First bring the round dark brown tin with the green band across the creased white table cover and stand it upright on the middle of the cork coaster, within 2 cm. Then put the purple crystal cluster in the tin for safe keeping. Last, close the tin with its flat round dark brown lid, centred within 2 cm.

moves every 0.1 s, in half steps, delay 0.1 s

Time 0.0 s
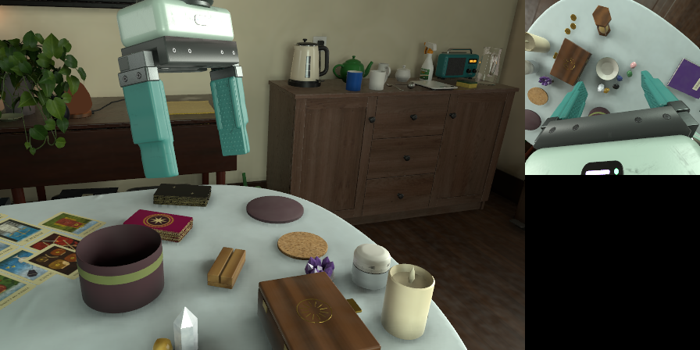C522 R486536337518596478449491415094e409434339

hold
R499502504
R500508517504498499500
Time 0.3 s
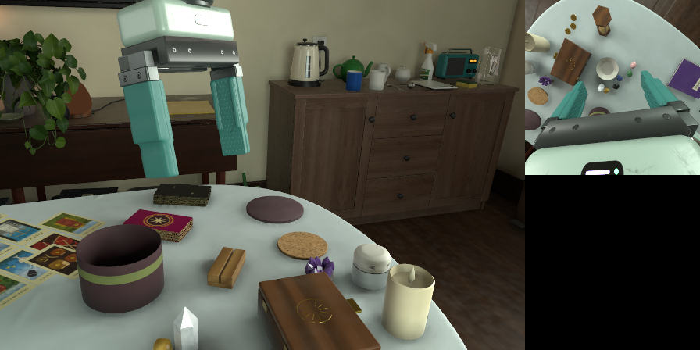C522 R486536338518596478449491415094e409434339

R501520539509492499500
R500532566513488498500e512506515
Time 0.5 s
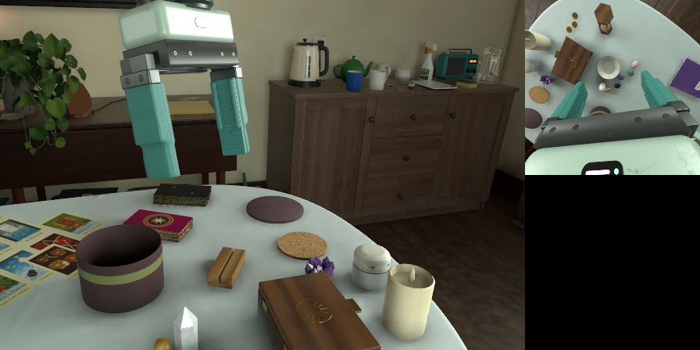C522 R486537340519596480449492414094e409434339

R496542594518484498500e516508527
R492550618522482497500e518510532
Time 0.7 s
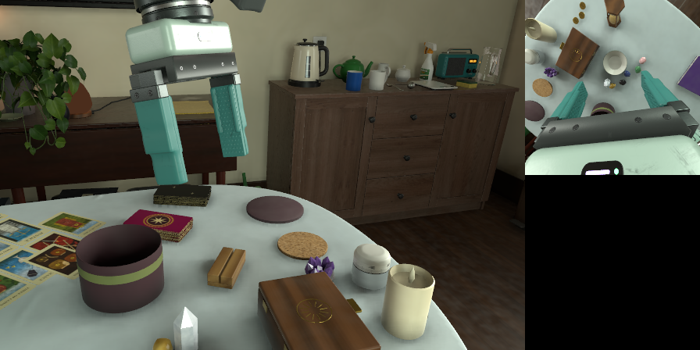C522 R486542350521597488455499411094e411435342

R481558636525480496500e523514538
R474560646527478495500e521514543
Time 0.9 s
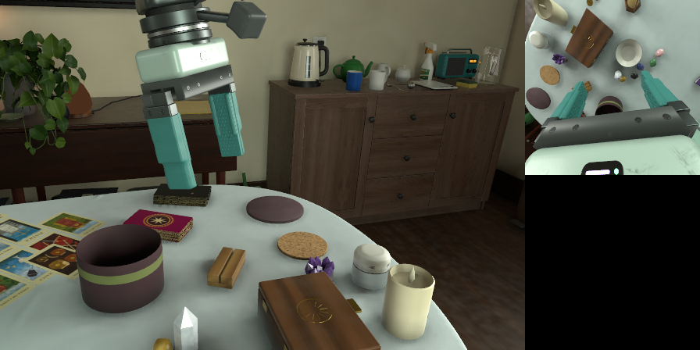C522 R484548364522597498461507408094e413437345

R463564652528478493500e520518552
R455564652527482490500e517520559
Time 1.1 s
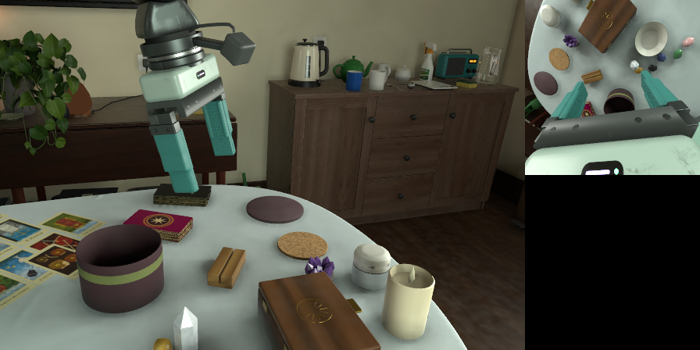C522 R482553375523597506467514407094e415437348

R442566651526484488500e515524571
R435562636520486486500e507524575
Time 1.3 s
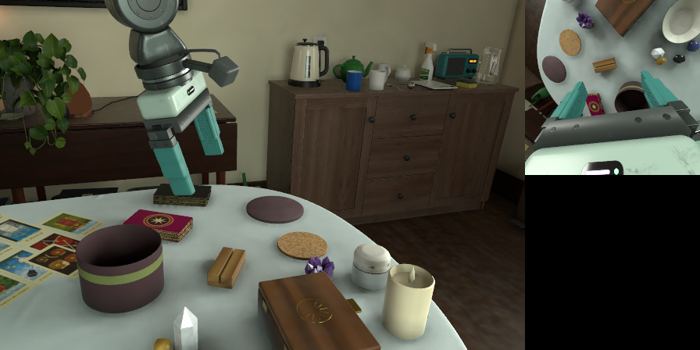C522 R477560391526595517474524406094e416439354

R430560613514488484500e502526579
R425560597509490480500e494530583
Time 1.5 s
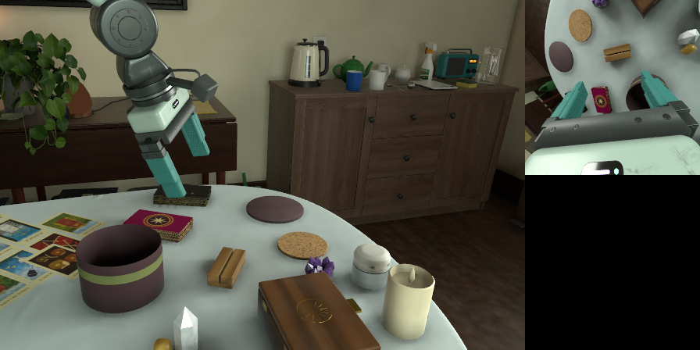C522 R470566404530592524480531407094e417442362

R432554567502494475500e485530584
R431550544495494473500e476530585
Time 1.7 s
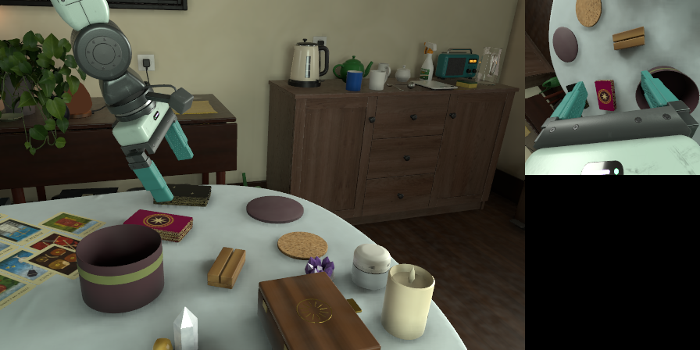C522 R461573415538588527486535407094e416447375

R439540523491494471500e467530580
R444532503485496469500e462530576
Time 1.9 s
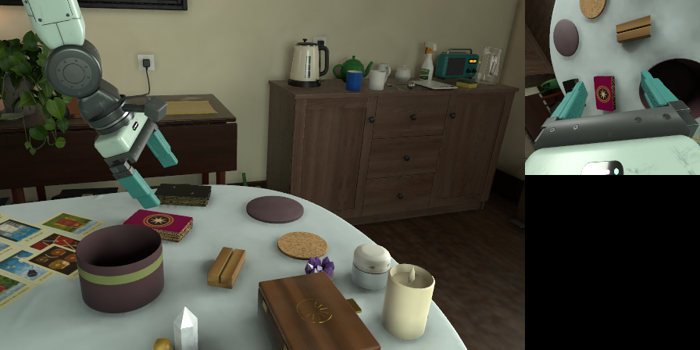C522 R454578417546585526492533406094e412450384

R453522488482496468500e458528570
R461512480479496469500e454528564
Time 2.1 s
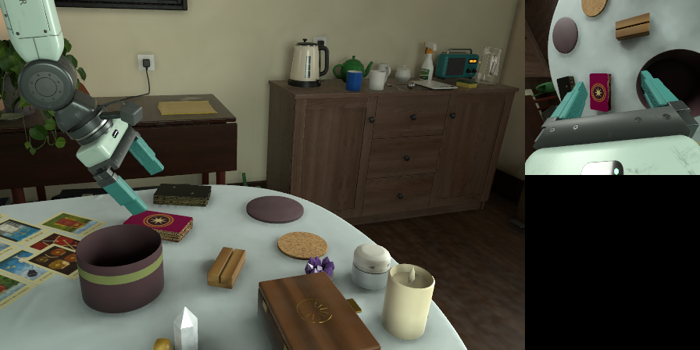C522 R449580416555581521496528404094e408453391

R469502474479496469500e455524554
R474498472480496472500
